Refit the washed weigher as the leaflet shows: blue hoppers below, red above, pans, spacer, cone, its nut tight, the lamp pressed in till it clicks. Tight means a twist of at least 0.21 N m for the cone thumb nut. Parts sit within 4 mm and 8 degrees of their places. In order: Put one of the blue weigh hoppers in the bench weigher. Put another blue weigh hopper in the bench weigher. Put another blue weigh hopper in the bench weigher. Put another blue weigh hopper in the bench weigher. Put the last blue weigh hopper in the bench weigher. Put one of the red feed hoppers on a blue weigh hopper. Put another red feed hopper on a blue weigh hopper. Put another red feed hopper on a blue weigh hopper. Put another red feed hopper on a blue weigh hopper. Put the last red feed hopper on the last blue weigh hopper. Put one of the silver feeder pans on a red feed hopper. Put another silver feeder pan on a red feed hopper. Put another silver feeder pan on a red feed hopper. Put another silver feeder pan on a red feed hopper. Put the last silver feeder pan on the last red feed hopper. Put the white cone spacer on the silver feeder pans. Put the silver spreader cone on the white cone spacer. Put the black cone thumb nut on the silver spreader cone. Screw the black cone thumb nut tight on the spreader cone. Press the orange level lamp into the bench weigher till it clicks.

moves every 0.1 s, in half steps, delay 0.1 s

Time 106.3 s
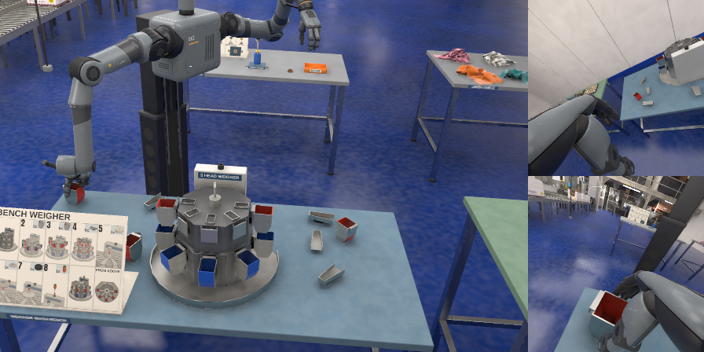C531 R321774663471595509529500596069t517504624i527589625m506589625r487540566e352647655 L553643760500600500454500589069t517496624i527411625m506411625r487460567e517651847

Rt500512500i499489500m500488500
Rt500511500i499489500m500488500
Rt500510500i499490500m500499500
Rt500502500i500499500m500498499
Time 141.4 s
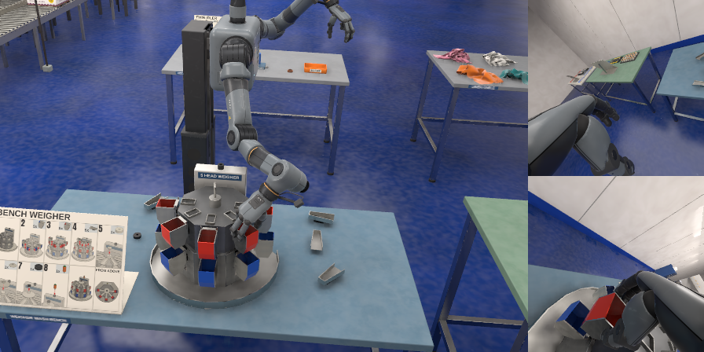C531 R498732548481596521426500433050t517512624i526578625m506578625r487542557e489695637 L590643796500600500418500557069t517496624i527411625m506411625r487460567e519651856

R504470497t500498500i500502500m500502500e496494491
R508458498500498500500t500495500i501506500m500506500r500500502
R523450499500484500500t500492500i501509500m500509500r500499505
R544452504501470498500t500494500r500500506
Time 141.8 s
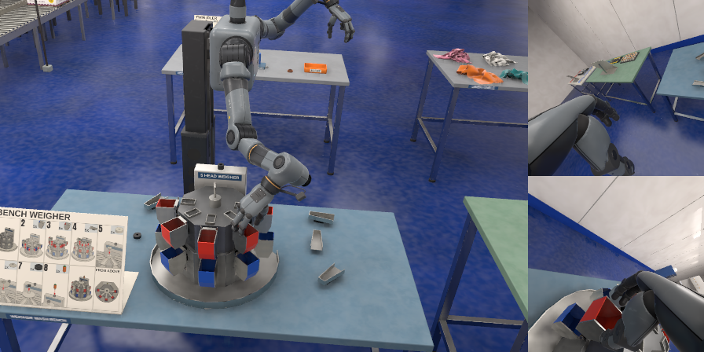C531 R499726548481596521426500432054t517510624i527581625m506581625r487542557e489694636 L590643796500600500418500557069t517496624i527411625m506411625r487460567e519651856

R557472513502464501500t500497500r500499506
R563492519502462501500r500499505
R561510522500462500500r500499504
R555522524501462498500
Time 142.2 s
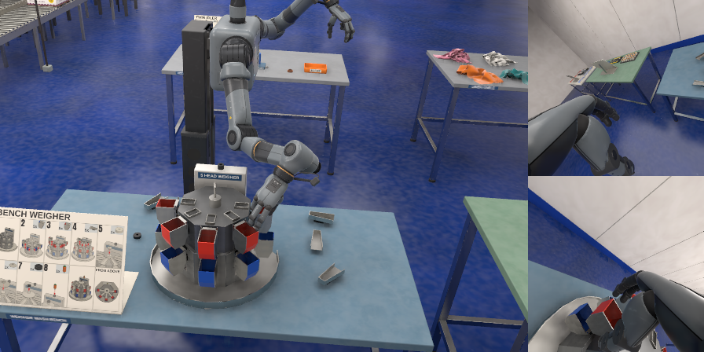C531 R510719549476596516445500416067t516505624i527589625m506588625r487541564e489696637 L590643796500600500418500557069t517496624i527411625m506411625r487460567e519651856

R550528525503462499500
R547530526502462501500
R544532527500462500500
R542530528501464498500
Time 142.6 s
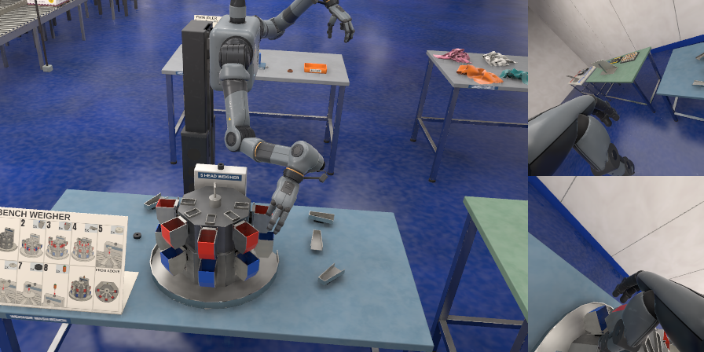C531 R522726555471596508475500403067t516505624i527589625m506588625r487540566e487700643 L590643796500600500418500557069t517496624i527411625m506411625r487460567e519651856

R536532529501462498500
R535532531500462500500
R532532534502462501500e468510521
R529532534502462501500
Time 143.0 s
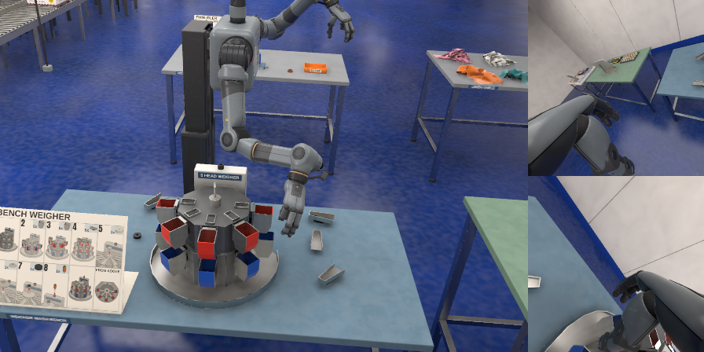C531 R530732561470595500503501400067t516505624i527589625m506588625r487540566e483703649 L590643796500600500418500557069t517496624i527411625m506411625r487460567e519651856

R527534533500462500500
R526534535501464498500
R525534537501464498500
R524532536500462500500
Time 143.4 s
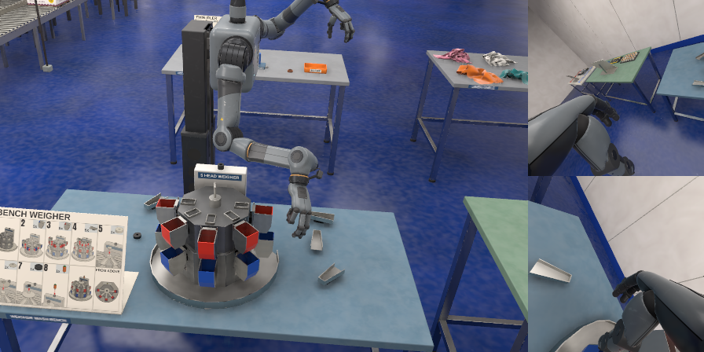C531 R536740569471595492530501405067t516505624i527589625m506589625r487540566e476705653 L590643796500600500418500557069t517496624i527411625m506411625r487460567e518651856

R523532538502462501500
R523530538502462501500
R524532539500462500500
R524532539500462500500
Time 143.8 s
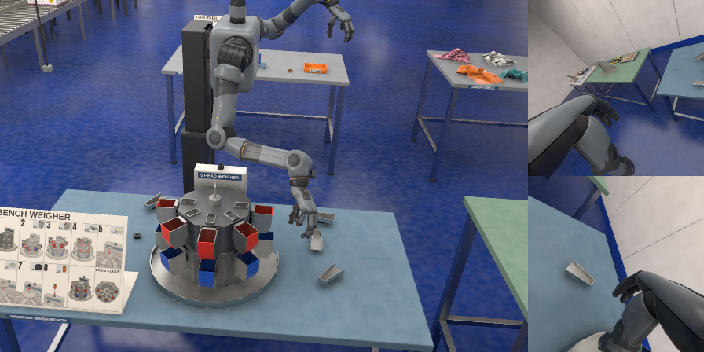C531 R542746576473595484556502417067t516505624i527589625m506589625r487540566e469705657 L590643796500600500418500557069t517496624i527411625m506411625r487460567e518651856

R524532539501462498500
R524530539500464500500
R525532541500462500500
R525532541500462500500
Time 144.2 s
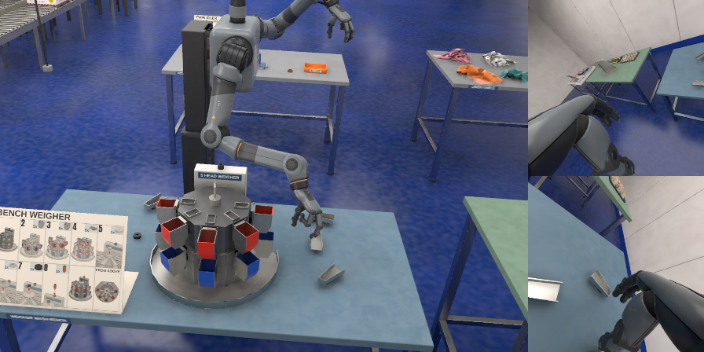C531 R548753585479595476577502436067t516505624i527589625m506589625r487540566e464705658 L590643796500600500418500557069t517496624i527411625m506411625r487460567e518651856

R525532541502462501500
R527532542502462501500
R527532542500462500500
R526534544500464500500
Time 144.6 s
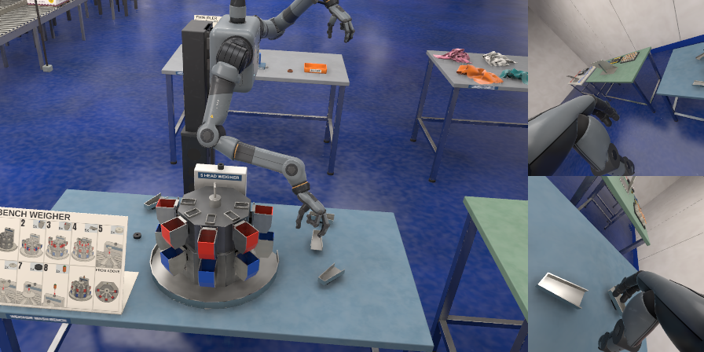C531 R553759593484595472591503458067t516505624i527589625m506589625r487540566e460704657 L590643796500600500418500557069t517496624i527411625m506411625r487460567e518651856

R528536548501462498500
R530536549501462498500
R529534546500466500500
R527532542500470500500
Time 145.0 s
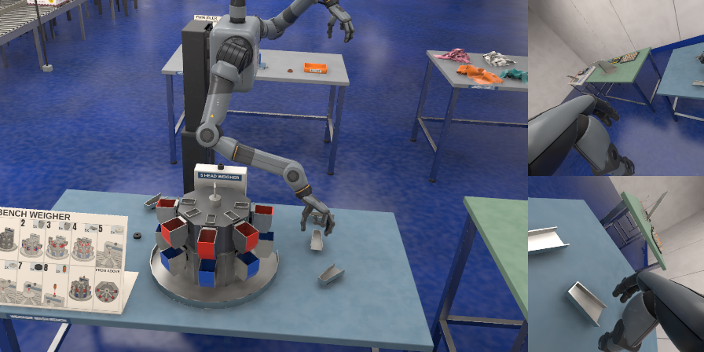C531 R559767602493595468599503485067t516505624i527589625m506589625r487540566e459702654 L590643796500600500418500557069t517496624i527411625m506411625r487460567e518651856

R516518525500482500500
hold
hold
R500500500
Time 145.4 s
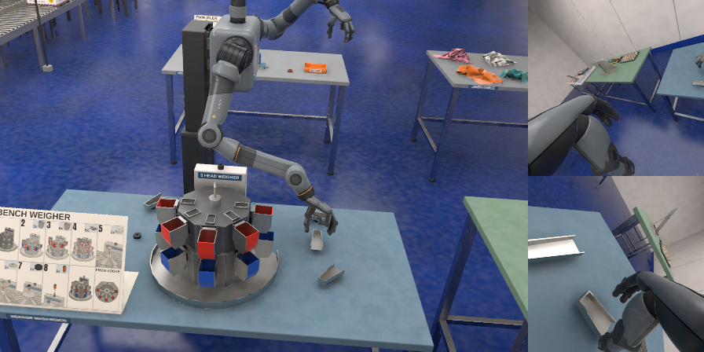C531 R563771608497594467600503499067t516505624i527589625m506589625r487540566e460701651 L591643796500600500418500557069t517496624i527411625m506411625r487460567e518651856

R500504500t500502500i500499500m500497500
R497522501503500499500t500504500i500497500m500495500
R497540501503502499500
R498544499t500504500i500497500m500496500
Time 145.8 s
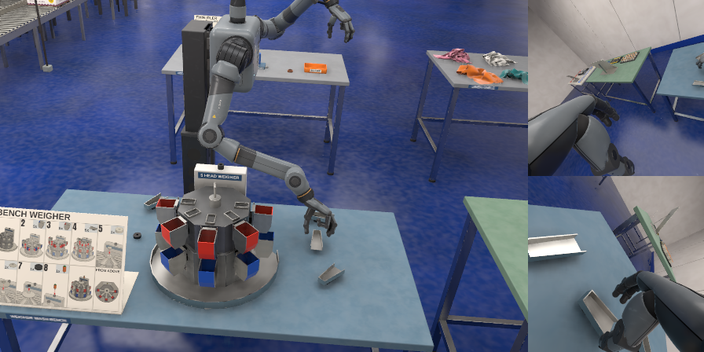C531 R563773608497595468600503499064t517506624i527588625m506586625r487540566e460702651 L590643796500600500418500557069t517496624i527411625m506411625r487460567e518651856

R500536500t500504500i500497500
R499524502i500497500
R499516502i500497500
Rt500504500i500499500m500497499
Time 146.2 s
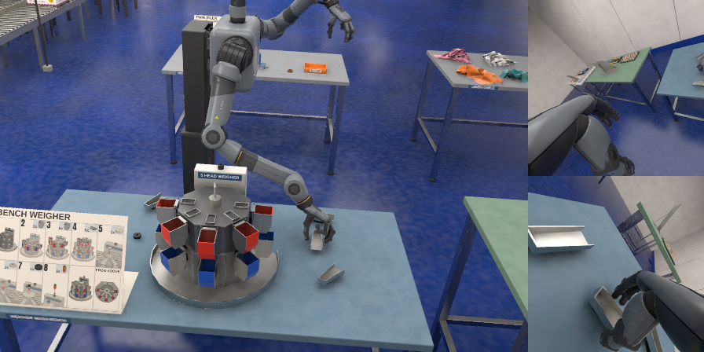C531 R563781608497595468600502498056t517511624i527584625m506583625r487540566e463703653 L591643796500600500418500557069t517496624i527411625m506411625r487460567e518651856

Rt500501500i500499500m500499500
Rt500504500i500498500m500497500
Rt500499500i500499500m500501500
Rt500502500i500498500m500497500
Rt500506500i499494500m500492500
Rt500511500i499488500m500488500
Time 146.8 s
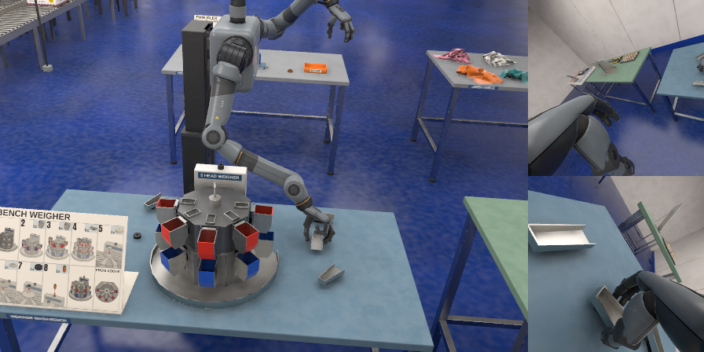C531 R563782608497595468600502498051t517513624i527581625m506580625r487540566e464703654 L590643796500600500418500557069t517496624i527411625m506411625r487460567e518651856

Rt500511500i499488500m500488500
Rt500511500i499488500m500494500
Rt500500499i500498499m500498499
Rt501506498i500496498m500497498r500500499
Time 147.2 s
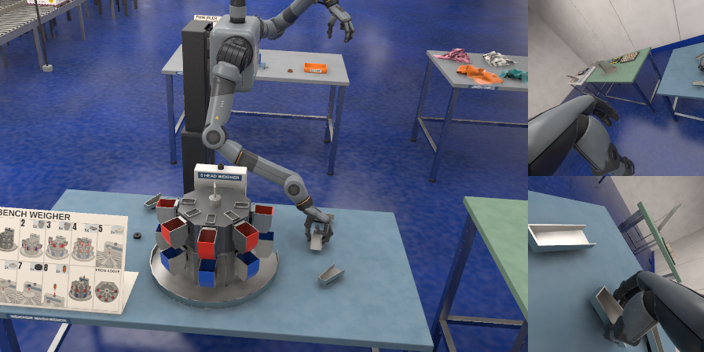C531 R563782608497595468600502498034t516520624i526571626m506571626r487540566e464703654 L590643796500600500418500557069t517496624i527411625m506411625r487460567e518651856

Rt502513497i500494498m500494497r500500497
R501498498t502517497i499493499m500493498
R501484498r500500497
R501466498i499492498m500493498r500500497
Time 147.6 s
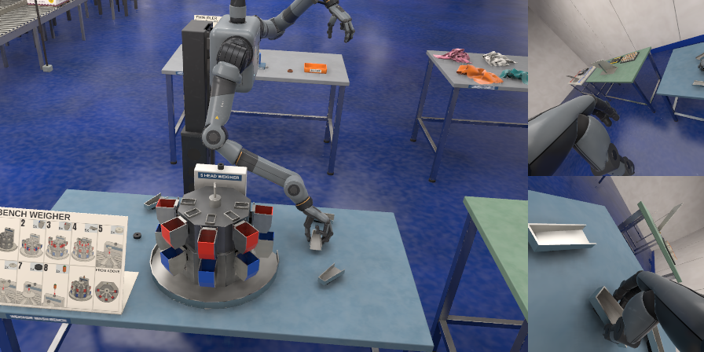C531 R563782608497595468600502498033t517521624i526570625m506570624r487540564e464703653 L590643796500600500418500557069t517496624i527411625m506411625r487460567e518651856

R499440490
R496420479r500500497
R492408473
R488404468r500500497
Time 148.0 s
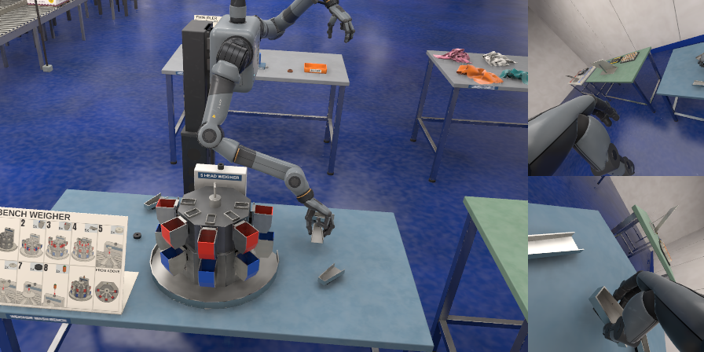C531 R563770606497595468600502498033t517521624i526570625m506570625r487540561e459700650 L591643796500600500418500557069t517496624i527411625m506411625r487460567e518651856

R486400463502496501500
R481402460502490501500
R473408458499484502500t501515497r500501499
R465412456499478502500
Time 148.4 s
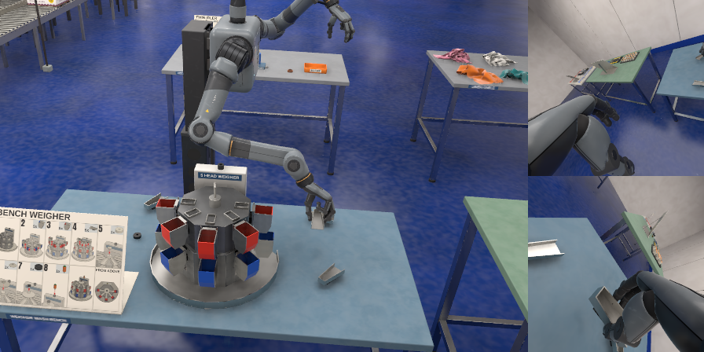C531 R560749599498595468600502502033t517521624i526570625m506570625r487540558e452692639 L591643796500600500418500557069t517496624i527411625m506411625r487460567e518651856

R454420451502476501500
R446428449502476501500r500501499
R439434450500476500500
R435438452500476500500
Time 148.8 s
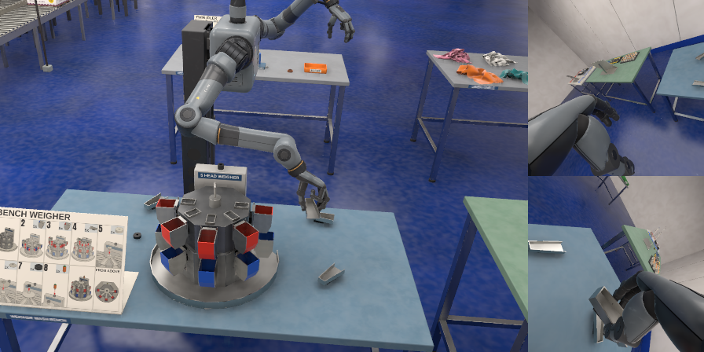C531 R550732589503595468598503519033t516521624i526570625m506570625r487541557e443675628 L590643796500600500418500557069t517496624i527411625m506411625r487460567e518651856

R429440454502476501500e459444496
R424440456502474501500
R419444457500472500500
R412452456500472500500
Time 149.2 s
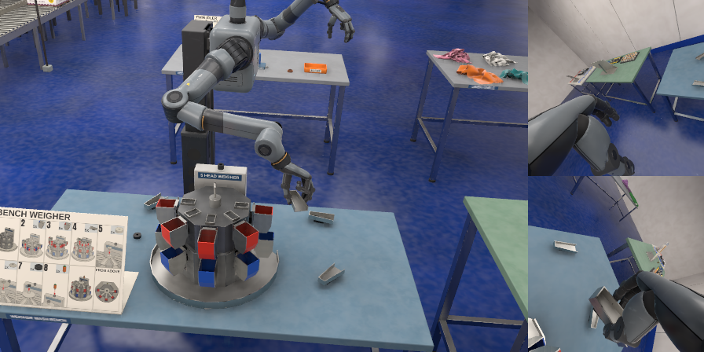C531 R536719580509595469593503537033t516521624i526570625m506570625r487542557e433663627 L591643796500600500418500557069t517496624i527411625m506411625r487460567e519651856

R406464455502474501500
R402476457502474501500e488520521
R400490458500474500500e494526519
R399500460502476501500
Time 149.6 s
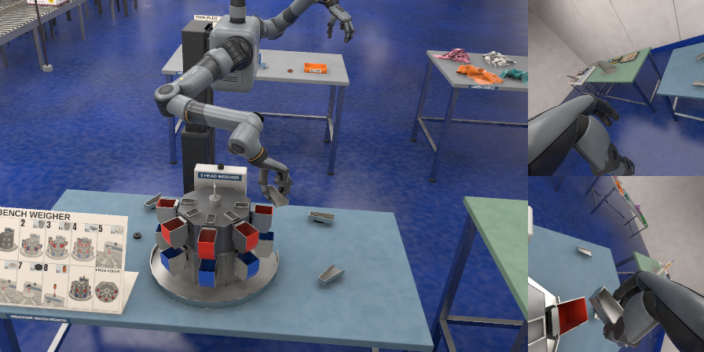C531 R519711572515595471585503553033t516521624i526570625m506570625r487542557e428661631 L590643796500600500418500557069t517496624i527411625m506411625r487460567e519651856

R399508460502478501500
R403512465502480501500
R416514470502484501500
R437512477499488502500
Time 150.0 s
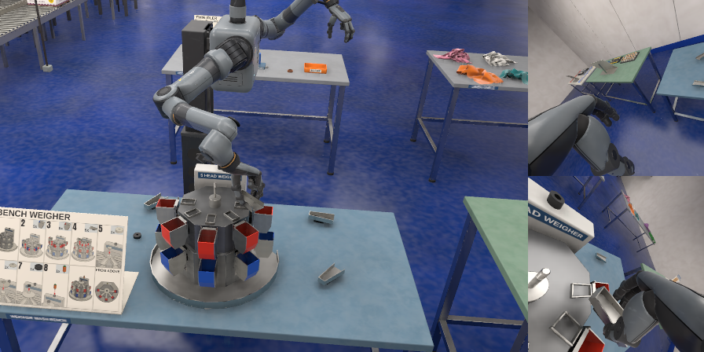C531 R496711563521595475572503569033t516521624i526570625m506570625r487542557e427662632 L590643796500600500418500557069t517496624i527411625m506411625r487460567e519651856

R464508487499494502500
hold
hold
hold
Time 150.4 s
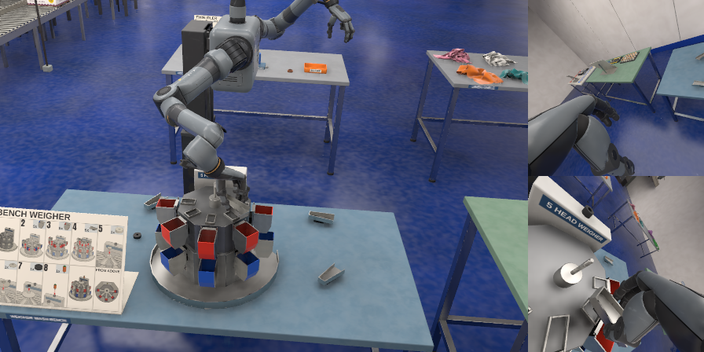C531 R487713560522595476568503573033t516521624i526570625m506570625r487542557e428662632 L590643795500600500418500557069t517496624i527411625m506411625r487460567e519651856

R497514505
R495528509
R497526505
R499518502e499500502
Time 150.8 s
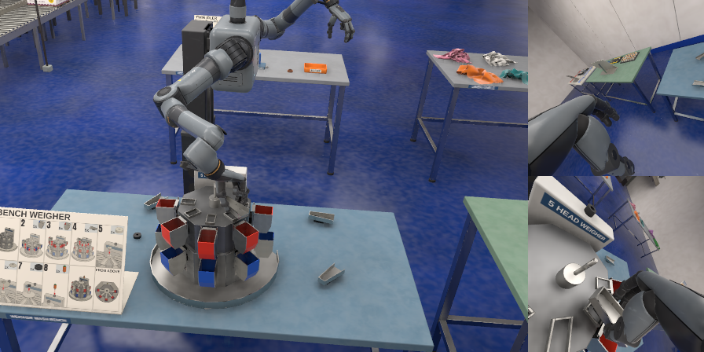C531 R487716561521595476568503573033t516521624i526570625m506570625r487542557e428663632 L590643796500600500418500557069t517496624i527411625m506411625r487460567e519651856

R500516500
R500512500
R502508501
R499508502
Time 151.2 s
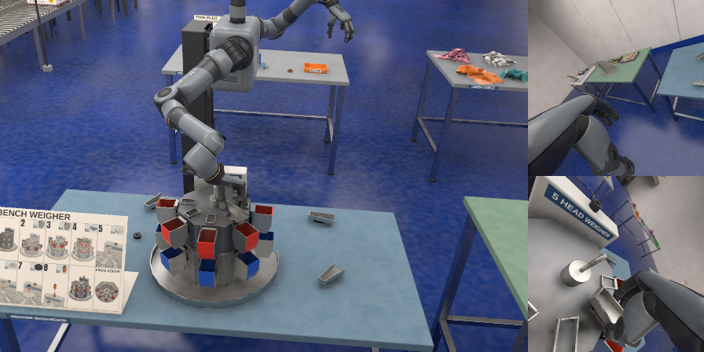C531 R487719561521595476568503573033t516521624i526570625m506570625r487542557e428664632 L590643796500600500418500557069t517496624i527411625m506411625r487460567e518651856

hold
R500500500
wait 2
Rt501508499i500496500m500496499
R500496500t500499500i500499500m500499500
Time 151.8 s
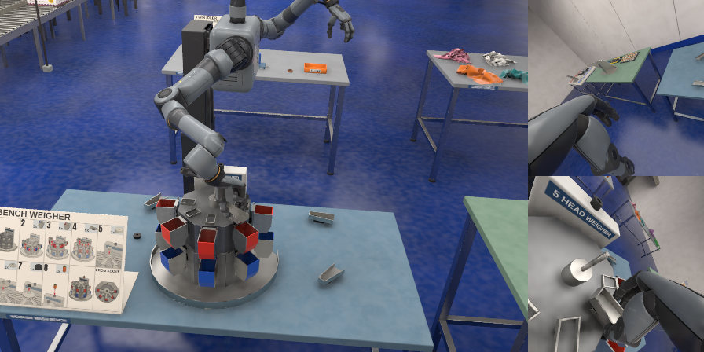C531 R487721561521595476568503573033t516521624i526570625m506570625r487542557e428664633 L590643796500600500418500557069t517496624i527411625m506411625r487460567e518651856

R499492502i500501500m500501500
R498484503t500499500i500502500m500502500
R495472504t500499500i500503500m500503500
R501462510t500498500i500503500m500503500
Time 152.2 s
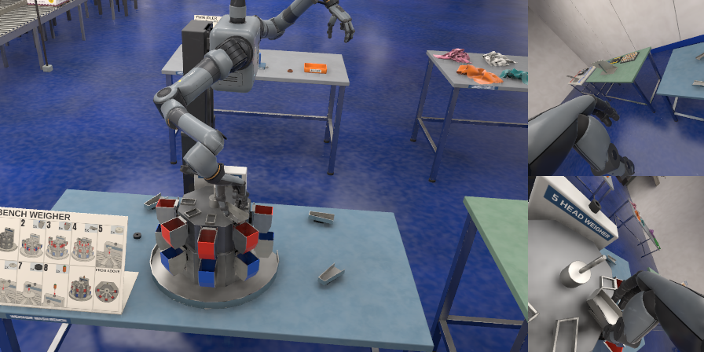C531 R487718562521595476568503573037t516519624i526572625m506572625r487542557e428664633 L590643796500600500418500557069t517496624i527411625m506411625r487460567e518651856

R527474533502498501500t500493500i501508500m500508500r500499504e495516513
R555490558503494504500t500493500i501508500m500509500r500498506e499528518
R574500573504490505500r500499507
R579504576504486505500r500500506
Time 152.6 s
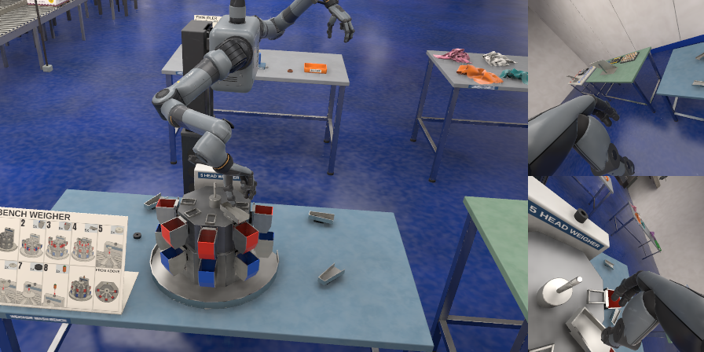C531 R494714570520595478566504575051t516513624i527580625m506580625r487540561e426666636 L590643796500600500418500557069t517496624i527411625m506411625r487460567e519651856

R578510578506486506500r500500504
R578512578506486506500
R579516576506484506500
R577522575508482507500t501500500r500500501
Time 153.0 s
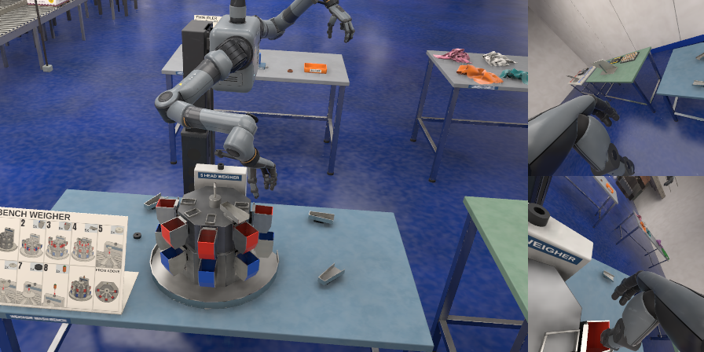C531 R511716587518597483558504582054t516511624i527581625m506582625r487540566e428668635 L590643796500600500418500557069t517496624i527411625m506411625r487460567e519651856

R578530573508482507500e535508474
R578538570506484506500e541508472
R573550566506484506500
R570560559505484507500
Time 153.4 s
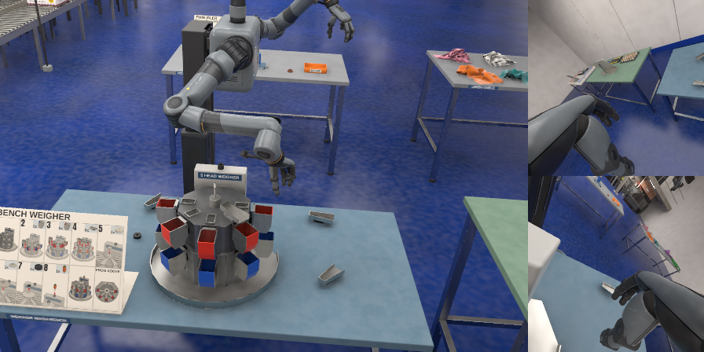C531 R528723603514598490547502588054t517511624i527581625m506582625r487540567e436670629 L590643796500600500418500557069t517496624i527411625m506411625r487460567e518651856

R566566557505482507500
R566570557505482507500
R565568559503484506500
R565566561503484506500
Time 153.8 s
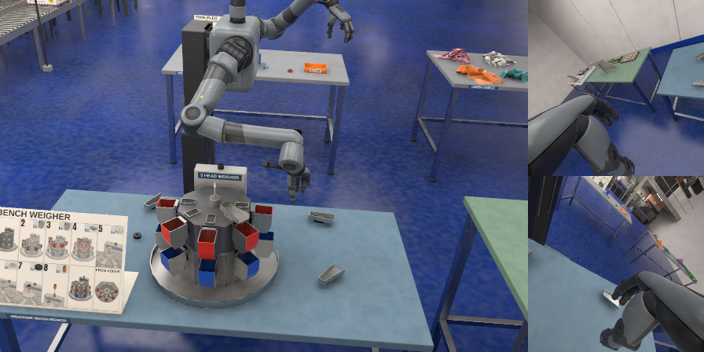C531 R543738616509599495535501594054t517511624i527581625m506582625r487540567e450675624 L590643796500600500418500557069t517496624i527411625m506411625r487460567e518651856

R565564564503484506500
R566562566503484506500
R563562567503486506500
R563562564502486505500
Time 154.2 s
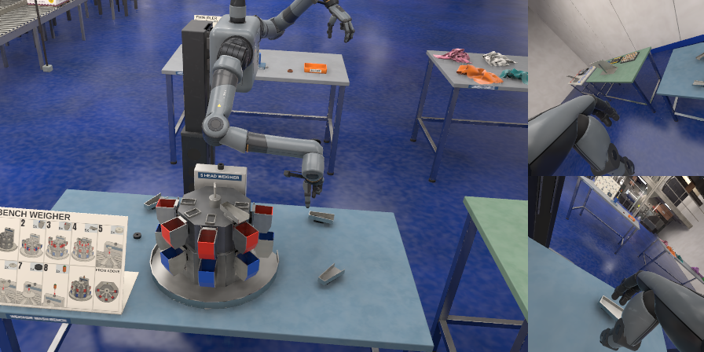C531 R557752629503600499523501597054t517511624i527581625m506582625r487540567e467683624 L590643796500600500418500557069t517496624i527411625m506411625r487460567e518651856

R559566563501488503500
R555566558501492503500
R545558548501496503500
R533546535500498500500
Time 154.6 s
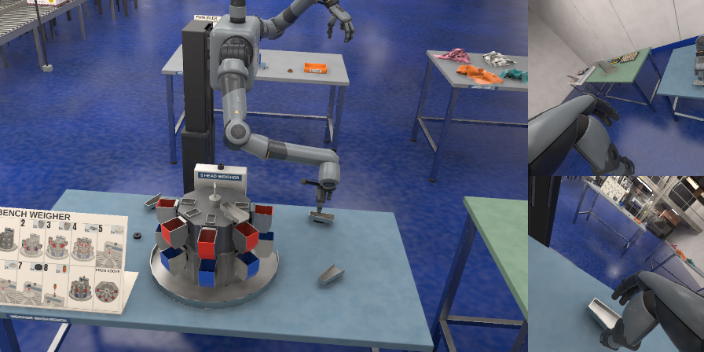C531 R569767642500600500516500599054t517511624i527581625m506582625r487540567e485690630 L591643796500600500418500557069t517496624i527411625m506411625r487460567e518651856

R517526519
hold
hold
hold
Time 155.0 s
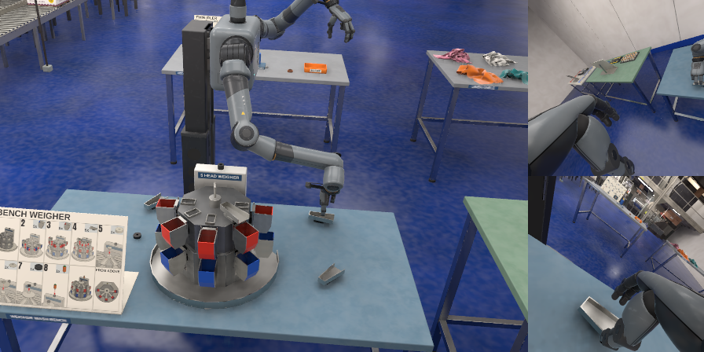C531 R573772646500600500515500599054t517511624i527581625m506582625r487540567e491692634 L591643796500600500418500557069t517496624i527411625m506411625r487460567e518651856

R498522499
R497542501
R497544501
R500532500
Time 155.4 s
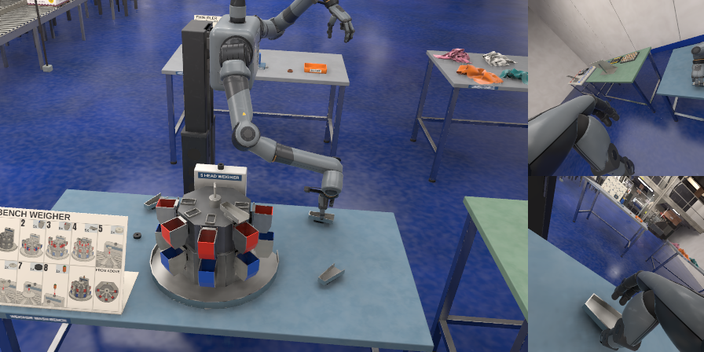C531 R572777646500600500516500599054t517511624i527581625m506582625r487540567e492693635 L590643796500600500418500557069t517496624i527411625m506411625r487460567e518651856

R500522500
R500516500
R500508500
hold
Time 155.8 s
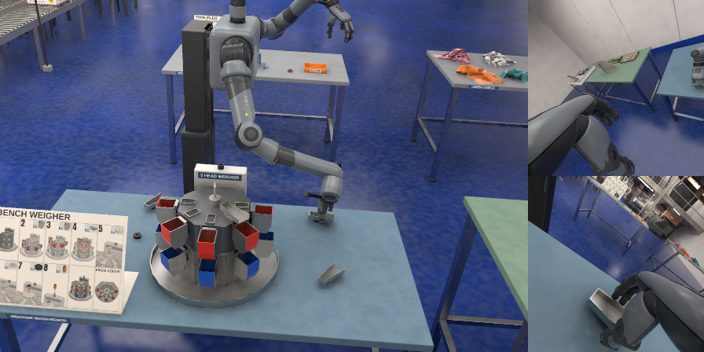C531 R572782646500600500516500599054t517511624i527581625m506582625r487540567e495694637 L590643796500600500418500557069t517496624i527411625m506411625r487460567e518651856

hold
Rt500505500i500495500m500494500
Rt500511500i499489500m500488500
Rt500512500i499488500m500487500
Rt500511500i499487500m500487500
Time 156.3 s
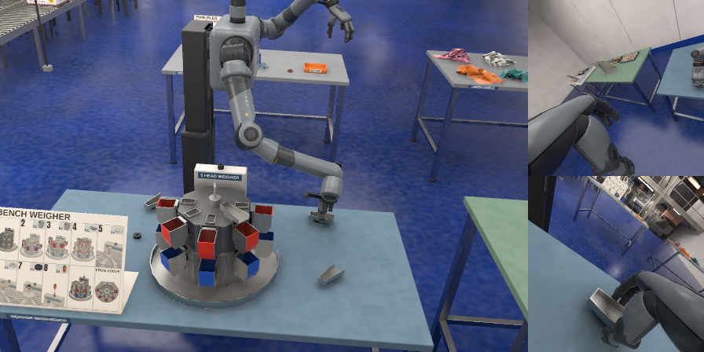C531 R572782646500600500516500599045t517515624i526577625m506577625r487540567e495694638 L590643796500600500418500557069t517496624i527411625m506411625r487460567e518651856

Rt500503500i500496500m500494500
Rt500504499i500497499m500498499r500500499
Rt501511497i500496498m500497497r500500497
Rt501516496i500493498m500495497
R500492500m500494497r500500497
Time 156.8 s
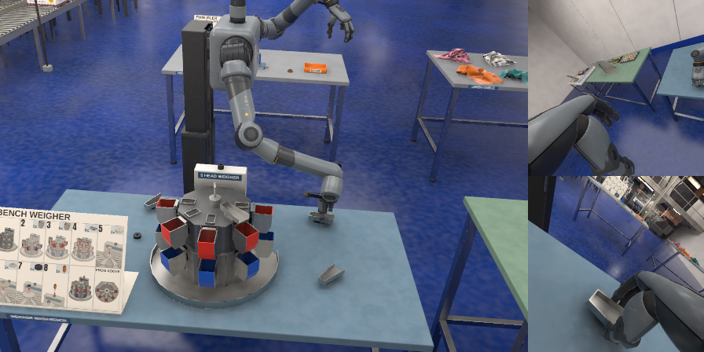C531 R572782646500600500516500599034t517519624i526570625m506570625r487540566e495694638 L590643796500600500418500557069t517496624i527411625m506411625r487460567e518651856

R500476500t501515497i499491498m500492498r500500497
R491456491r500500497
R476436477r500500497
R461422467500502500500
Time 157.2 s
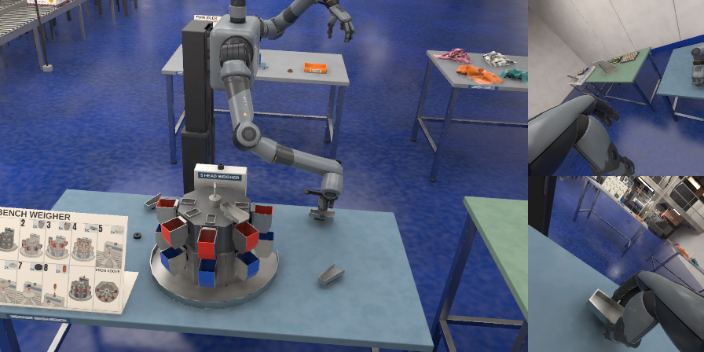C531 R572779646500600500515500599033t517521623i526570625m506570625r487540562e492693635 L591643796500600500418500557069t517496624i527411625m506411625r487460567e518651856

R456414460500508500500t502515497r500500497
R452414455502514501500
R451416452502520501500
R450418450502526501500r500501498
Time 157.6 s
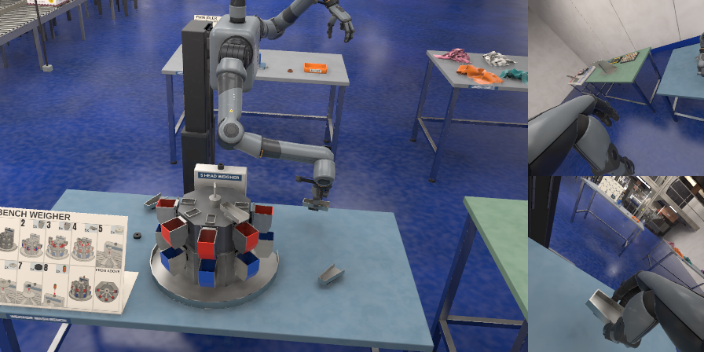C531 R562759637500600499521501598033t517521623i526570625m506570625r487540559e477687627 L590643796500600500418500557069t517496624i527411625m506411625r487460567e518651856

R448420446502530501500
R445424442502530501500
R444430437500530500500r500502499
R441436433500532500500
